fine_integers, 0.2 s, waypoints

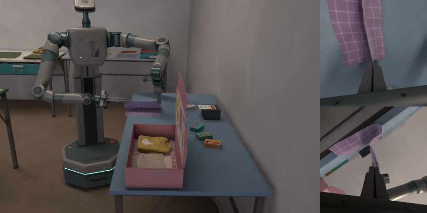R 522 173 87, 33 94 -3, -69 27 67, 2. L 609 408 86, -32 22 -92, -87 32 38, 2. Base. Camera 2397 -294 752, -87 35 -34, 36 93 3
52184,17350,8730,-4511,17745,14723,179,60946,40848,8621,16680,-24336,-5607,178,0,0,0

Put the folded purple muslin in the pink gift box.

54075,16634,7007,-3414,18381,15662,0,62779,40143,6877,16398,-23983,-6300,28,-10,14,-3
